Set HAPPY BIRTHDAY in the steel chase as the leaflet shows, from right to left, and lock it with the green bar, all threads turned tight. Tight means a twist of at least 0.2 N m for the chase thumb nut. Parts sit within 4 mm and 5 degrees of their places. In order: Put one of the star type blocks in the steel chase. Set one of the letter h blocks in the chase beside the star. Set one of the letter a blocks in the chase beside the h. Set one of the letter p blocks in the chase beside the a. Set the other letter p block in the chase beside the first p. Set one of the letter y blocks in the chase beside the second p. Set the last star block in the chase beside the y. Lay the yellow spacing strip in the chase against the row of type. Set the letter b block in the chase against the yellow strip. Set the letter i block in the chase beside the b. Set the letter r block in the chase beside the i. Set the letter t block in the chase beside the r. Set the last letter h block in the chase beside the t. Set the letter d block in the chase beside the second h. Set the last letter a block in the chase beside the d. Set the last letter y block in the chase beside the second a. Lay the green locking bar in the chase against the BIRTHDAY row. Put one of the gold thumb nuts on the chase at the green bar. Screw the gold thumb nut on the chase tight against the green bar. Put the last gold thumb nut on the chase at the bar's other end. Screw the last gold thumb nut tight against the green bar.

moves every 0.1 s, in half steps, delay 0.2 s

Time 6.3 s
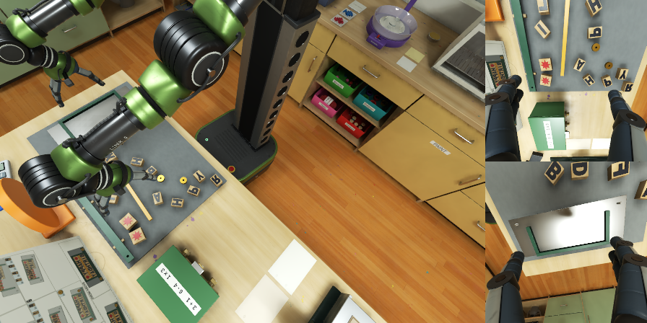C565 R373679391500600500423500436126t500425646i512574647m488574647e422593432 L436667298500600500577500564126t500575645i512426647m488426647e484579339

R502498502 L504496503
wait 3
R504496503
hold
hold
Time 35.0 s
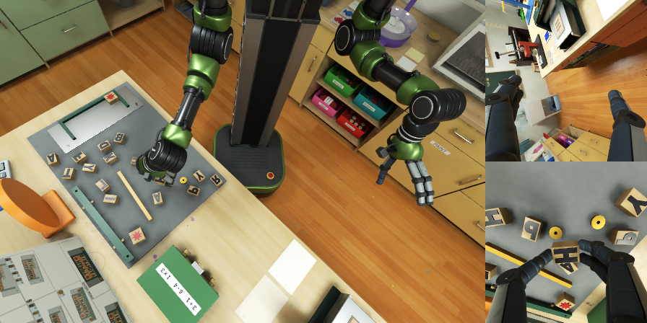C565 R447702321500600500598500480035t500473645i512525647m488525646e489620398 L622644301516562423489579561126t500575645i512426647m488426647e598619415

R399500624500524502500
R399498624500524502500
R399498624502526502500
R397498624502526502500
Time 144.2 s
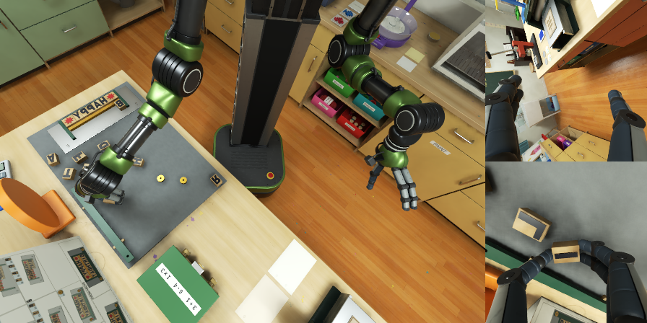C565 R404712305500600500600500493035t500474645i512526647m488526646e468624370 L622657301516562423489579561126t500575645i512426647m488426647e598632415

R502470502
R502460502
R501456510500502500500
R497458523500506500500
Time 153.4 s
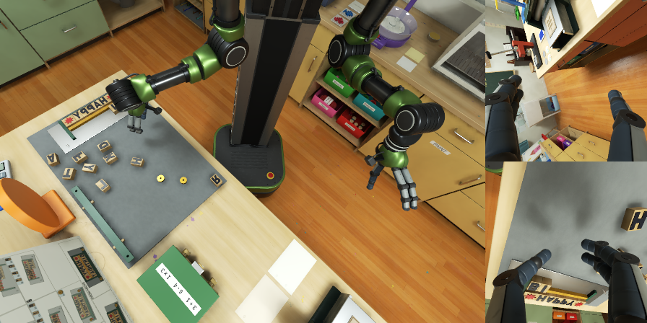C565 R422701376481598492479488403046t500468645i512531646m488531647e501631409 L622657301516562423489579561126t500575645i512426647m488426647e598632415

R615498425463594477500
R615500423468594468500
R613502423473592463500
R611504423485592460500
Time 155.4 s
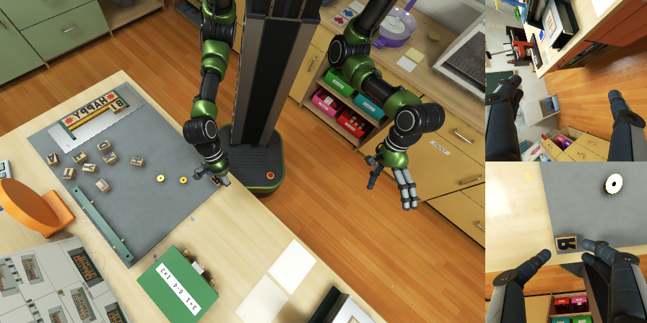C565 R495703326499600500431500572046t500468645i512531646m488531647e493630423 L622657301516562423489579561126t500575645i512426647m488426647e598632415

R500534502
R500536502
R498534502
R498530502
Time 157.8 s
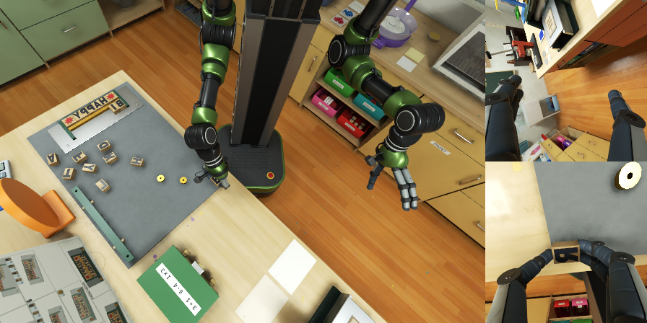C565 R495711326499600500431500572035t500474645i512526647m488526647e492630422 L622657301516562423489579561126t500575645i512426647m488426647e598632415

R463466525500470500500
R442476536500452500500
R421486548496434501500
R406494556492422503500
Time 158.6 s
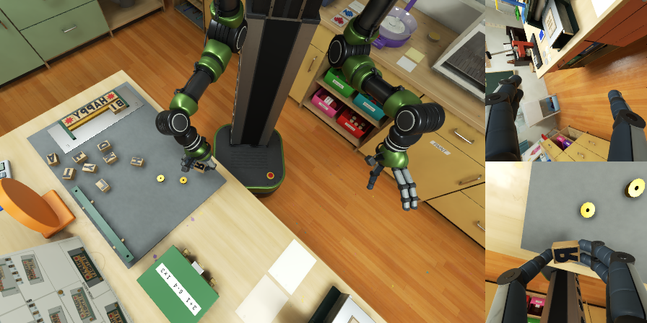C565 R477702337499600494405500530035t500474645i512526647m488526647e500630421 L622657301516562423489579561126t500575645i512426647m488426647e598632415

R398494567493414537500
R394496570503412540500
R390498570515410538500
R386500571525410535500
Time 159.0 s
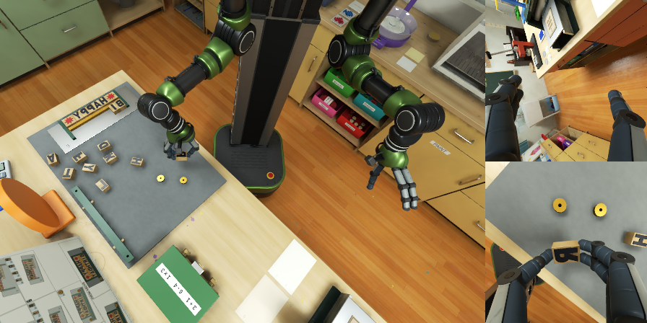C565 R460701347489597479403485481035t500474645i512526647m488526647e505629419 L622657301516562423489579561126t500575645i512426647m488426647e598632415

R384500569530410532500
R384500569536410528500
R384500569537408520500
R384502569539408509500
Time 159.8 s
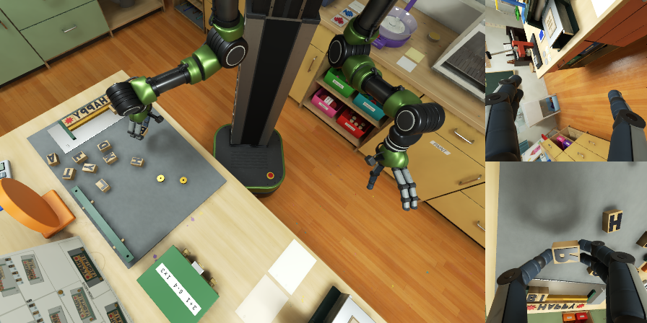C565 R421701371482598489479485403035t500474645i512526647m488526647e498632407 L622657301516562423489579561126t500575645i512426647m488426647e598632415

R384502569516406486500
R390500568511408493500
R403500563506418497500
R422500550502432502500
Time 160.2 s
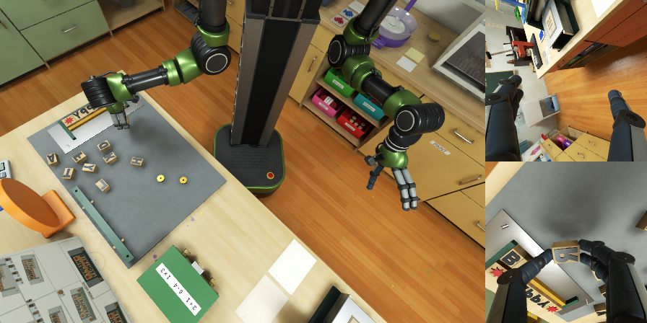C565 R401702382499600497532498405035t500474645i512526647m488526647e486632400 L622657301516562423489579561126t500575645i512426647m488426647e598632415

R444500533501454504500
R470500518501474504500
hold
hold
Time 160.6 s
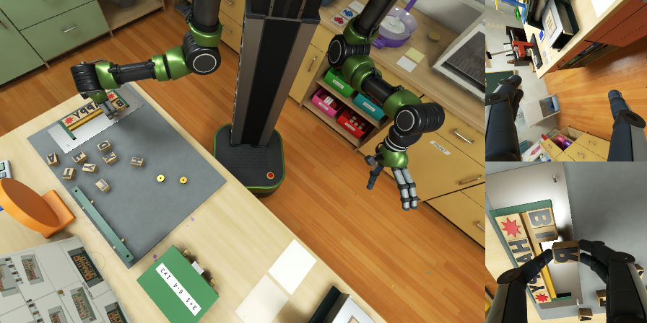C565 R387703391501600499568499427035t500474645i512526647m488526647e480632399 L622657301516562423489579561126t500575645i512426647m488426647e598632415

hold
hold
hold
R500508500500502500500
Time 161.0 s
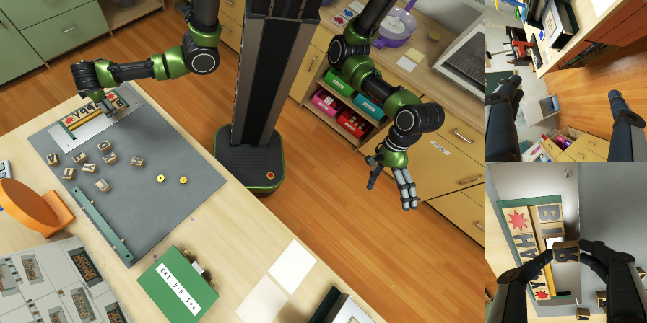C565 R385703392500600500571500430035t500474645i512526647m488526647e480632399 L622657301516562423489579561126t500575645i512426647m488426647e598632415

R500516500
R500524500502502500500
R500526502
R500526502
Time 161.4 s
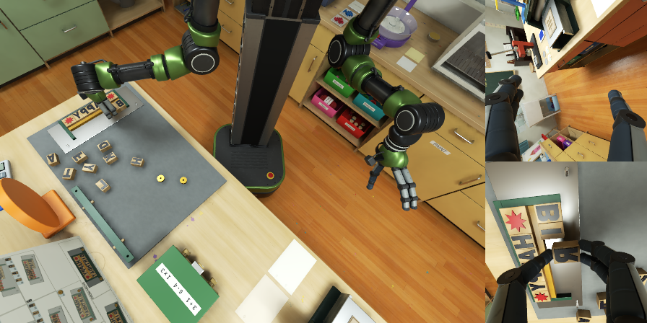C565 R385705391500600500571500430035t500474645i512526647m488526647e479632399 L622657301516562423489579561126t500575645i512426647m488426647e598632415

R500524502
R500518502
R502514502
R502508502
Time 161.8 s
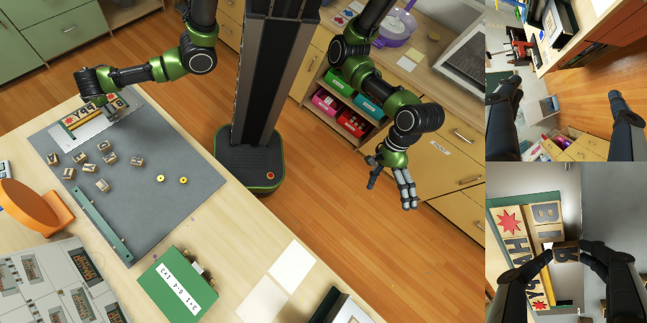C565 R385709391500600501571500429035t500474645i512526647m488526647e478631399 L622657301516562423489579561126t500575645i512426647m488426647e598632415

R504508503
R505506505
R505504505
hold
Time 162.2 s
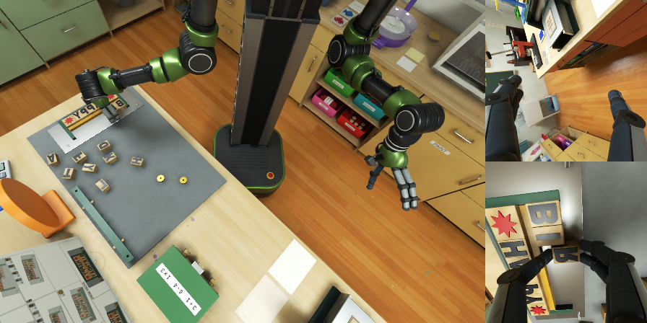C565 R385711392500600501571500429035t500474645i512526647m488526647e477631399 L622657301516562423489579561126t500575645i512426647m488426647e598632415

hold
hold
R502500502
hold
R504500501
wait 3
Rt500505499i500496499m500495499
Rt500501500i500500501m500499500
Rt500499500i500502500m500502500
Rt500498500i500503500m500503500
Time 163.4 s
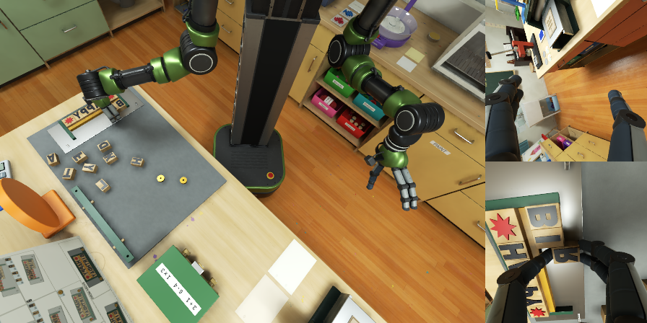C565 R385712392500600501571500429035t500474645i512526647m488526647e478631399 L622657301516562423489579561126t500575645i512426647m488426647e598632415

Rt500496500i500504500m500504500
R500500502i500503500
hold
hold
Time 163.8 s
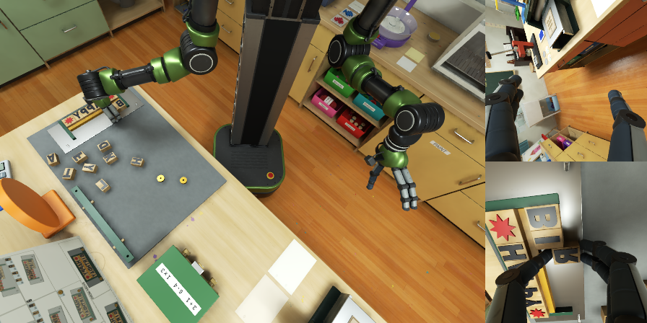C565 R386712392501600501571500429041t500471645i512529647m488529647e478631399 L622657301516562423489579561126t500575645i512426647m488426647e598632415

R502496502505500505500
R504494499512500515500
R504492499521498524500
R502490500528498529500
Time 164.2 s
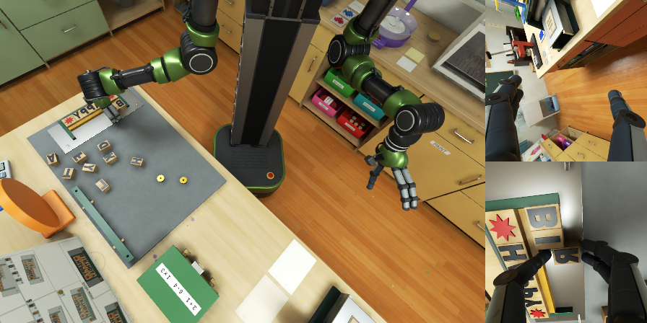C565 R386712392500600501571501429045t500469645i512531647m488531647e478631399 L622657301516562423489579561126t500575645i512426647m488426647e598632415

R497488504526498527500
R491490509519498522500
R486494514512500515500
R484498518
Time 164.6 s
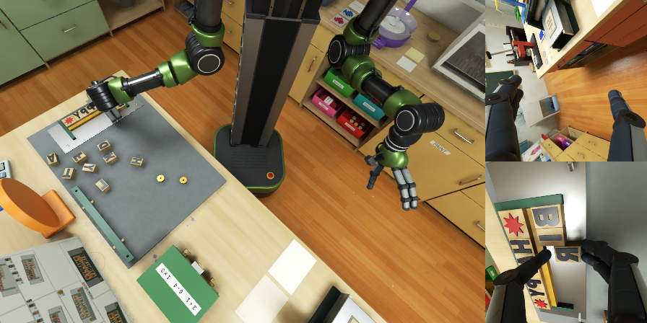C565 R385710392485598515570521431045t500469645i512531647m488531647e483632399 L622657301516562423489579561126t500575645i512426647m488426647e598632415

R486500518
R488498514
R493498509
R497498504
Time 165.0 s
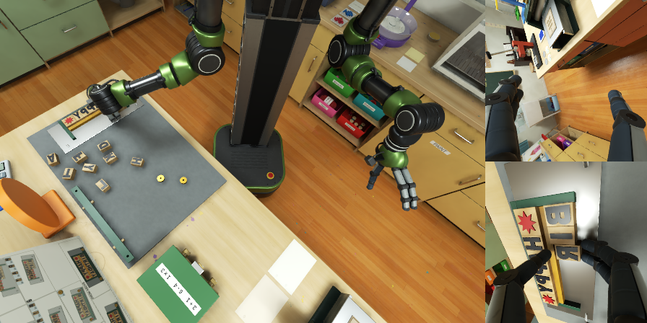C565 R383710395479596520568529433045t500469645i512531647m488531647e483632399 L622657301516562423489579561126t500575645i512426647m488426647e598632415

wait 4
R500498502
hold
hold
Rm500500499
R502496500
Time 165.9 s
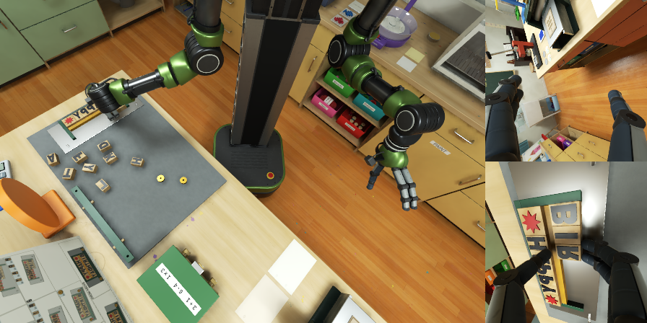C565 R382710396479596520568529433046t500469645i512531647m488531647e482632399 L622657301516562423489579561126t500575645i512426647m488426647e598632415

R507492495
R511482493
R509466493
R505464495m500500501
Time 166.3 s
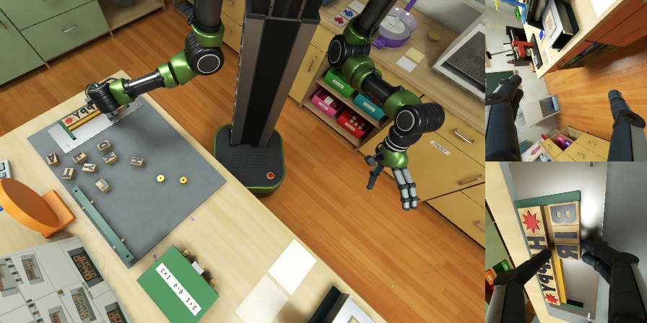C565 R382709395479596520568529433045t500469645i512531647m488531646e482632399 L622657301516562423489579561126t500575645i512426647m488426647e598632415

R504474499
hold
hold
hold
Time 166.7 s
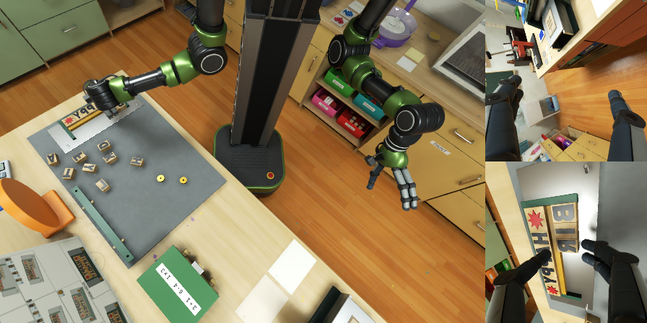C565 R383704394479596520568529433046t500469645i512531647m488531647e485632400 L622657301516562423489579561126t500575645i512426647m488426647e598632415

R494492481498492498500t500504500i500495500m500495500
R486488455496484497500t500505500
R474486423490474487500i500495500m500495500
R467492399485466480500t500503499i500497499m500497499
R459494380480460470500t500500501i500499500m500499500
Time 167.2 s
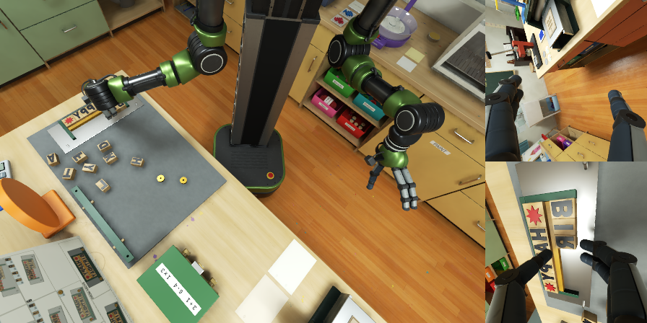C565 R382703391479596518571528435039t500471645i512528647m488528647e484632399 L622657301516562423489579561126t500575645i512426647m488426647e598632415

R457498370478456467500t500501500i500499500m500499500
R455496365482456472500
R459496364490454481500
R460496362495454491500
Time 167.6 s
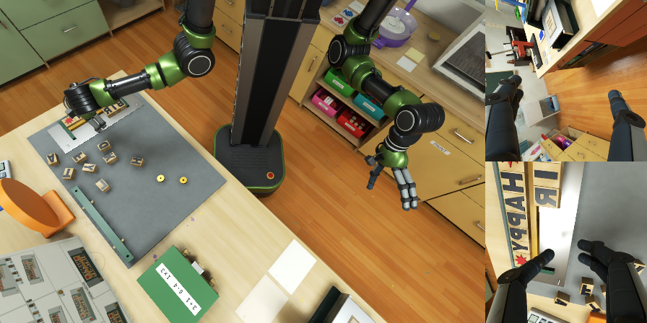C565 R376702372491599506586510451035t500473646i512525647m488526647e473630394 L622657301516562423489579561126t500575645i512426647m488426647e598632415

R461496364496456497500
R461496370498458498500
R465496381498460500500
R471496401498466500500
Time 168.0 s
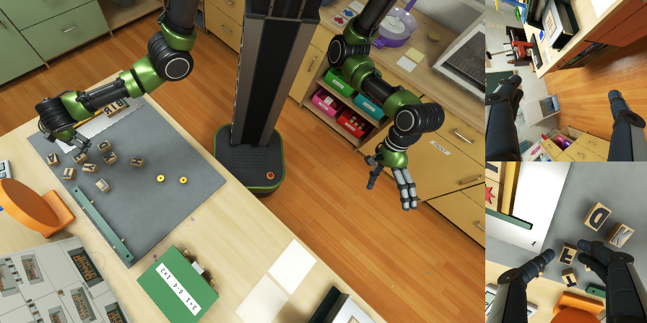C565 R370702350500600501596501473034t500474645i512525647m488525647e459625384 L622657301516562423489579561126t500575645i512426647m488426647e598632415

R480496424498474500500
R488496455
hold
hold
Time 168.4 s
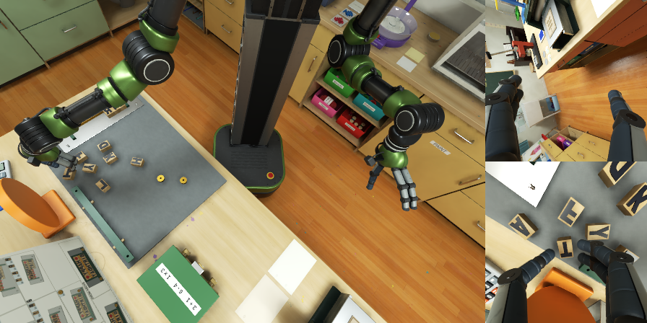C565 R363702329500600501600500497034t500474645i512525647m488525647e449618374 L621657301516562423489579561126t500575645i512426647m488426647e598632415

hold
hold
R502510502
R502522502500498500500
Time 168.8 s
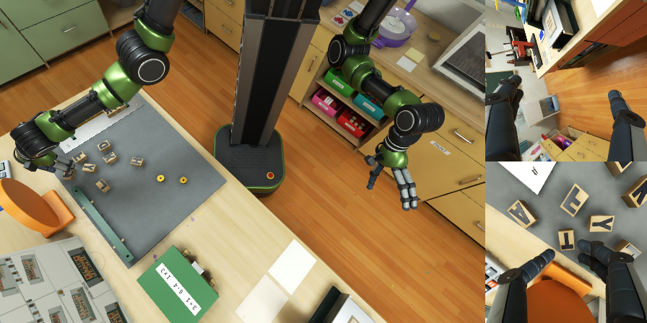C565 R363702326500600500600500499034t500474645i512525647m488525647e447616372 L622657301516562423489579561126t500575645i512426647m488426647e598632415

R502532502
R502536502
R502534502
R502528502
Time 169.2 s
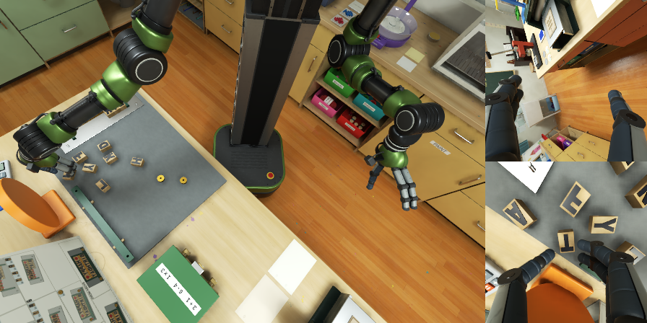C565 R363705326500600500600500500034t500474645i512525647m488525647e446615371 L622657301516562423489579561126t500575645i512426647m488426647e598632415

R502520502
R502512502
hold
hold
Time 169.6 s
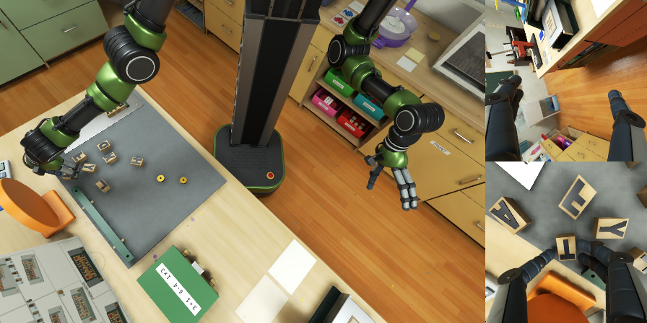C565 R363711326500600500600500500034t500474645i512525647m488525647e442612368 L622657301516562423489579561126t500575645i512426647m488426647e598632415

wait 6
R502496502t500504500i500495500m500495500
hold
Rt500504500i500495500m500495500
Rt500504500i500495500m500495500
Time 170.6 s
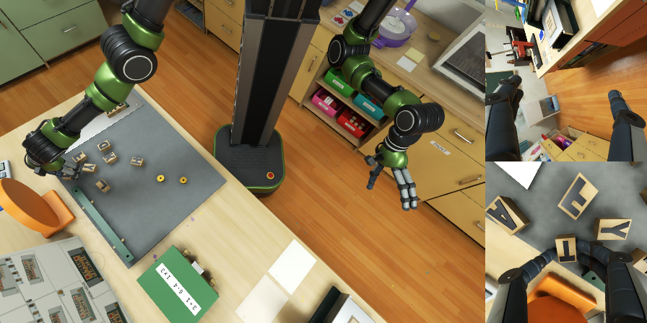C565 R363712326500600500600500500030t500476645i512523647m488523647e441611368 L622657301516562423489579561126t500575645i512426647m488426647e598632415

Rt500499500i500498500m500495500
Rt500503499i500497499m500497499
Rt500508498i500495498m500495498
Rt500512496i500492497m500493497
R500492502
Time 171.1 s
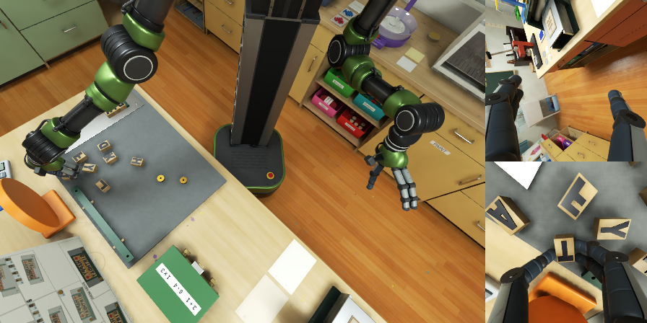C565 R363712326500600500600500500025t500477645i512520647m488519647e441611368 L622657301516562423489579561126t500575645i512426647m488426647e598632415

R500484502t500511496i500491497m500492497
R502472504t500510497m500491497
R502460504
R509454509498506500500
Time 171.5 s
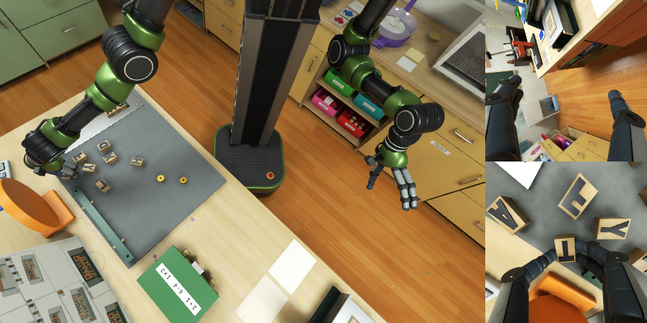C565 R363711326500600500600500500023t500479645i512519647m488519647e442612368 L622657301516562423489579561126t500575645i512426647m488426647e598632415

R514454516498514500500
R531464534500532500500
R545476555500552500500
R562488575500572500500
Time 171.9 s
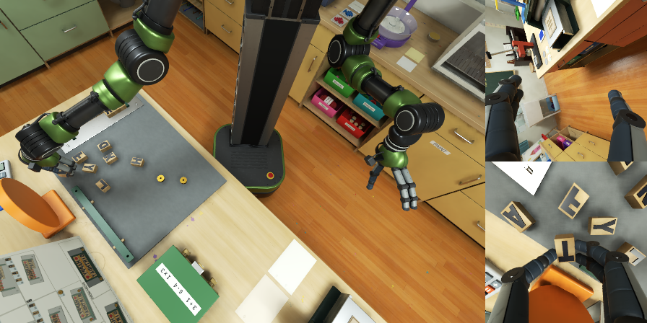C565 R364704327500600500600500497023t500479645i512519646m488519646e448617372 L622657301516562423489579561126t500575645i512426647m488426647e598632415

R574494589500586500500
R581498599500594500500
R584498602502598500500
R584500602502598498500
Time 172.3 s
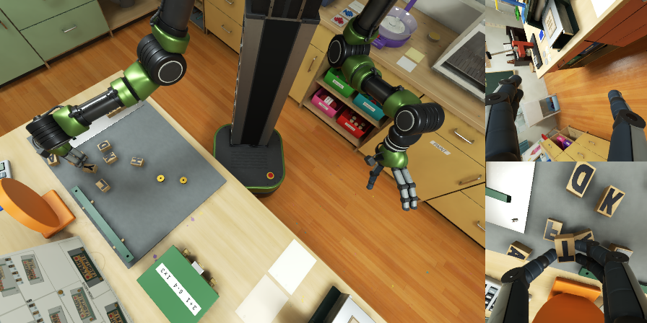C565 R373702338500600499592500461023t500479645i512519646m488519646e458624379 L622657301516562423489579561126t500575645i512426647m488426647e598632415

R582500603502598498500
R581500599500596498500
R577500595502592498500
R569500582502580498500
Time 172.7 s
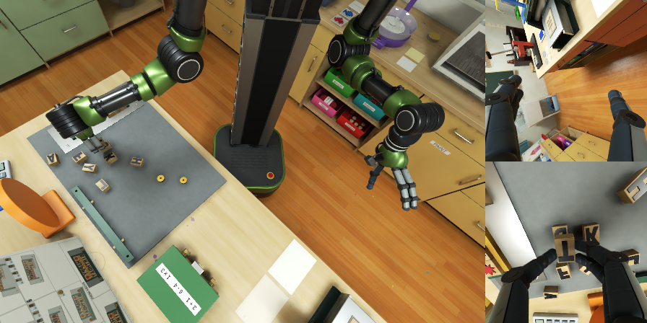C565 R387701355499600499555500417023t500479645i512519646m488519646e468628387 L622657301516562423489579561126t500575645i512426647m488426647e598632415

R555500568502564498500
R538500546500544498500
R520500528500524498500
hold
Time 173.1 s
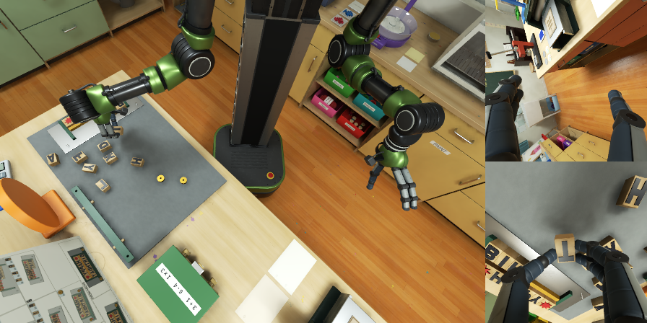C565 R399701370499600499509499400023t500479645i512519646m488519646e475631394 L622657301516562423489579561126t500575645i512426647m488426647e598632415

R502500504
R500500502502500500500
hold
hold
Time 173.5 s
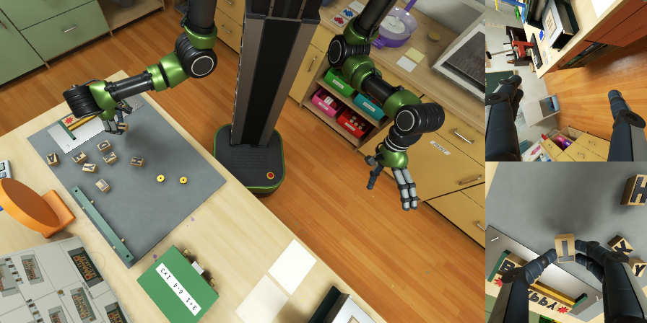C565 R401702373500600499498499400023t500479645i512519646m488519646e477631395 L622657301516562423489579561126t500575645i512426647m488426647e598632415

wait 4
R500500502
hold
hold
hold
R502510500498500500500
R502522500
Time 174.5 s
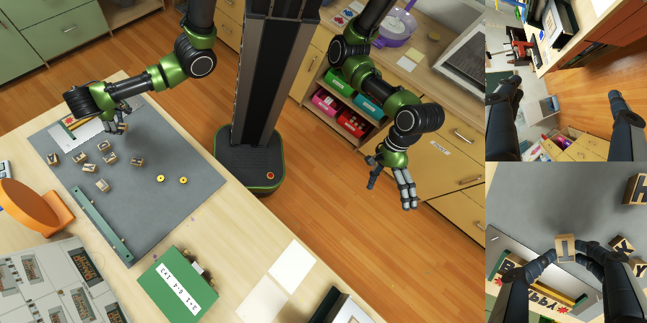C565 R401702373500600500498500400023t500479645i512519646m488519646e476631395 L622657301516562423489579561126t500575645i512426647m488426647e598632415

R502534500498500498500
R500540502498500498500
R500538502
R500530502
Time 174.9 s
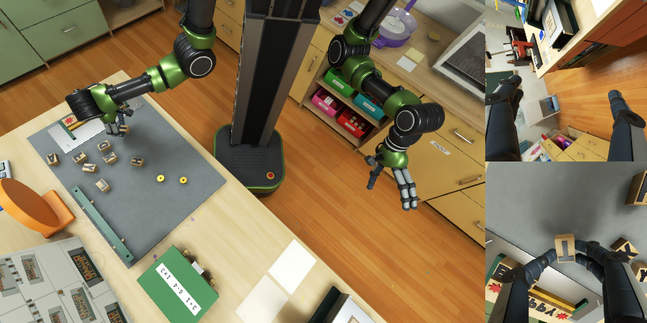C565 R401706373500600499498499400023t500479645i512519646m488519646e476631394 L622657301516562423489579561126t500575645i512426647m488426647e598632415

R502520502
R502514502
R502508502
hold
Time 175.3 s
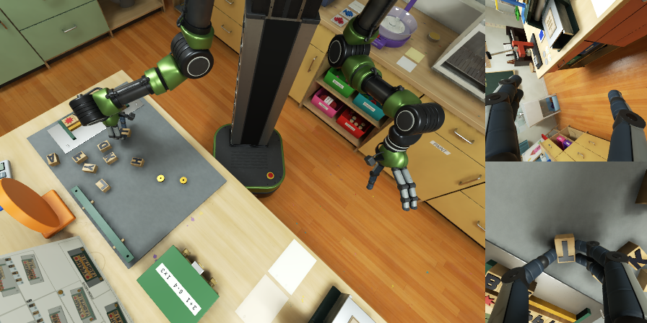C565 R401711373501600499498499400023t500479645i512519646m488519646e474630394 L622657301516562423489579561126t500575645i512426647m488426647e598632415

hold
Rt500507498i500493498m500493498
Rt500503499i500498499m500498499
Rt500499500i500501500m500501500
Rt500498500i500502500m500502500
Rt500497500i500503500m500503500
Rt500496500i500504500m500504500
Rt500497500i500504500m500504500
Ri500503500m500503500
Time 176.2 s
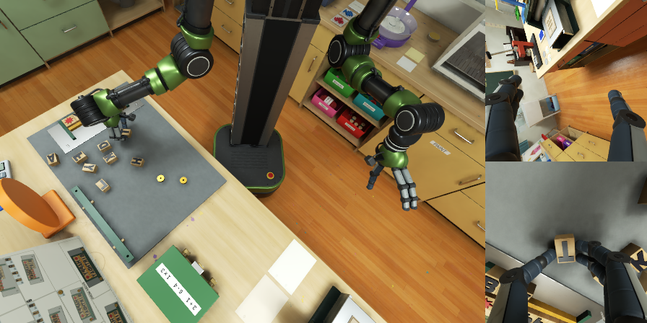C565 R401712373501600499498499400029t500476645i512522647m488522647e474630393 L622657301516562423489579561126t500575645i512426647m488426647e598632415

hold
Rt500499500m500501500
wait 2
R500492502t500495500i500505500m500505500
R500484502
R502474502
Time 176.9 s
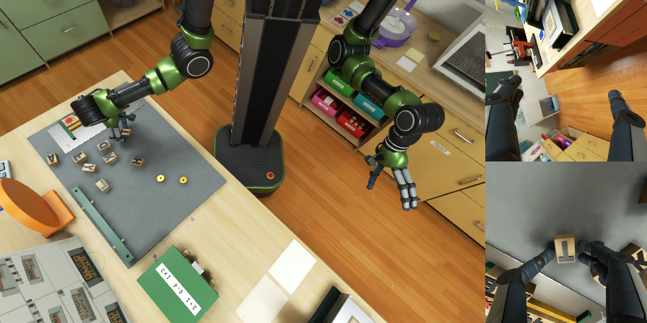C565 R401712373501600499498499400036t500473645i512526647m488526647e474630393 L622657301516562423489579561126t500575645i512426647m488426647e598632415

R502468502500498500500i500502500m500502500
R502464502500488500500
R502464502500476500500
R502472502500456502500
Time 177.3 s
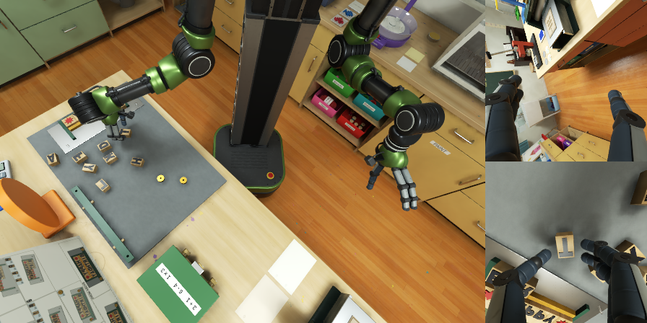C565 R401708373501600499499499400045t500468645i512530647m488530647e475631394 L622657301516562423489579561126t500575645i512426647m488426647e598632415

R502482502500438502500
R504492501500420502500
R504496501502410502500
R504498503502406504500
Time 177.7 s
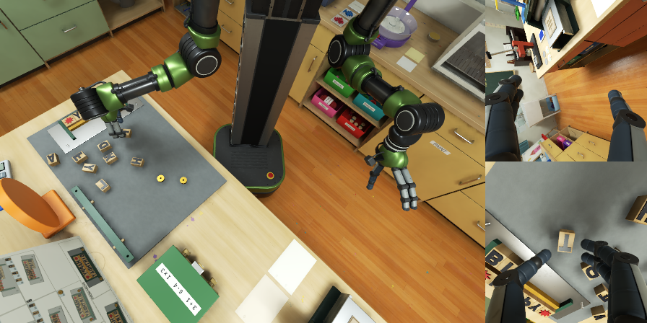C565 R401704373500600499526499404045t500468645i512530647m488531647e479631396 L622657301516562423489579561126t500575645i512426647m488426647e598632415

R504498503501404504500
R504498503498404502500
R504498503498404502500
R502496502500408502500
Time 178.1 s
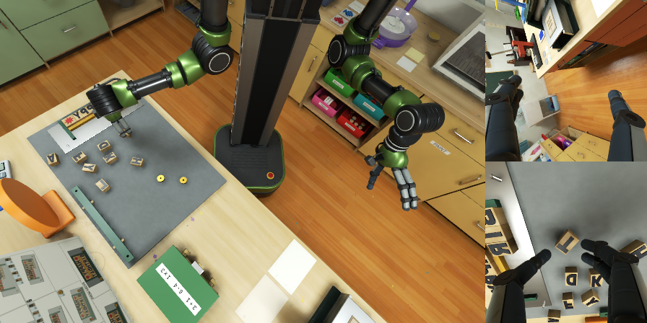C565 R402704373500600500574500433045t500468645i512530647m488531647e488632401 L622657301516562423489579561126t500575645i512426647m488426647e598632415

R502494504500416502500
R500494502500432502500
R501494504500450502500
R500496502498470502500
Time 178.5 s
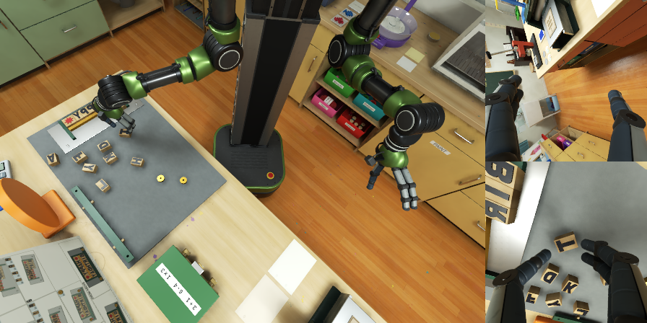C565 R402703373500600500598500480045t500468645i512531647m488531647e496632405 L622657301516562423489579561126t500575645i512426647m488426647e598632415

hold
hold
R502500502500500500500
hold
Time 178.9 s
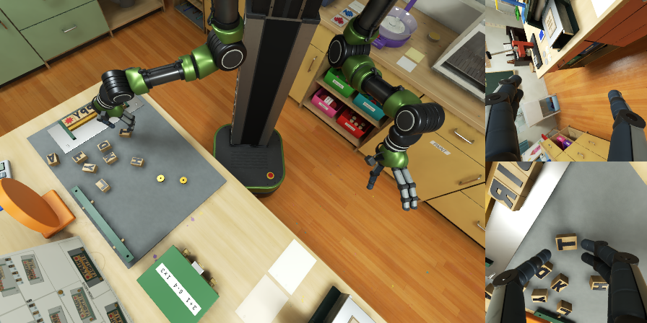C565 R402702373499600499600501498045t500468645i512531647m488531647e499632405 L622657301516562423489579561126t500575645i512426647m488426647e598632415

hold
R500510500
R500522500
R500534500
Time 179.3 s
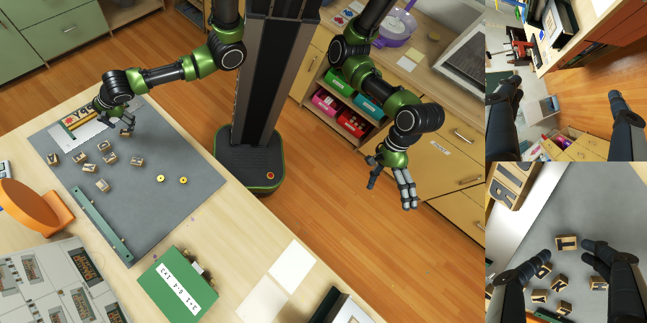C565 R403703373499600500600501498045t500468645i512531647m488531647e499632405 L622657301516562423489579561126t500575645i512426647m488426647e598632415

R500538502
R500536502
R500530502
R502522502
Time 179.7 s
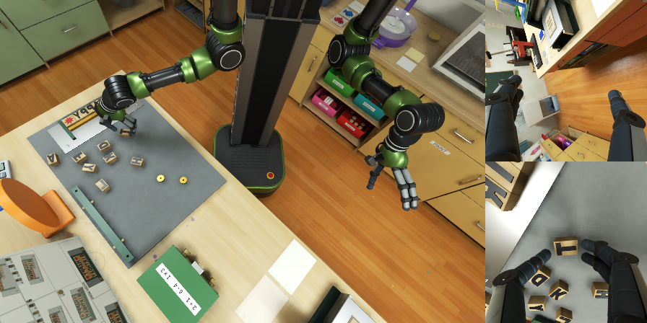C565 R402708373499600500600501498045t500468645i512531647m488531647e498632405 L622657301516562423489579561126t500575645i512426647m488426647e598632415

R500514502
hold
R500502502
hold
